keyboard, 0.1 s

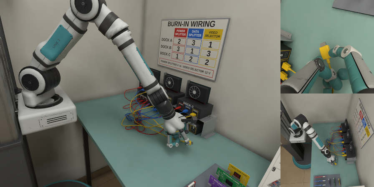R 226 446 594, 57 82 -1, -82 57 3, 39, tips 0 28 99, 14 -1 145, 16 22 108, -16 22 108, -18 -2 146. Base. Camera 1305, 2 36 93, 100 -6 0

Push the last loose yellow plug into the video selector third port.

> d5 f2 w4 q4 x1
